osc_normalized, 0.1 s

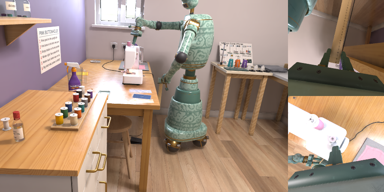R 567 57 1058, 20 23 -95, 75 -67 -1, 0. L 270 99 708, 22 -87 -44, 97 25 0, 33. Base. Camera 228 2175 1278, 9 -94 -33, -99 -12 6

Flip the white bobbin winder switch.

[-0.001, 0.022, -0.003, 0.000, 0.000, 0.000, 1.00, 0.000, 0.000, 0.000, 0.000, 0.000, 0.000, 1.00, 0.000, 0.000, 0.000]
